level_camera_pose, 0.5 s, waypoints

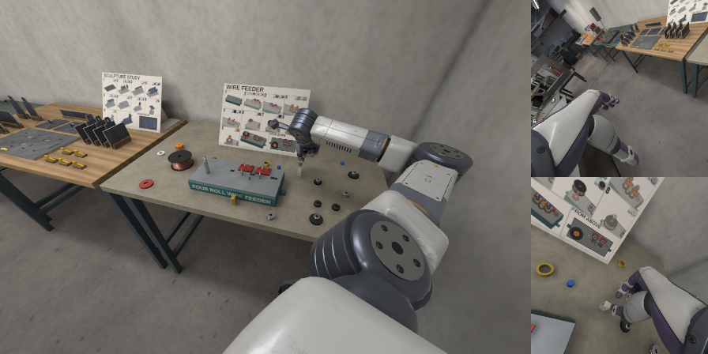R 144 432 624, 0 100 0, 45 0 89, 5, tips 15 33 125, 16 61 126, 6 43 74, -10 41 66, -21 39 60. L -591 -67 -114, 0 100 0, 81 0 -58, 96, tips 15 12 123, 21 -106 124, 4 -106 125, -13 -107 122, -28 -104 102. Base. Head -55 40. Camera 508, 0 64 77, 100 0 0
R536608406500600500545500589005t500500500i500500500m500500500r500500500l500500500 L352483222500600500581500442096t500500500i500500500m500500500r500500500l500500500 B500500500 E500500

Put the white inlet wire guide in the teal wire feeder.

R536618405500600501543499590010t500496500i499504500
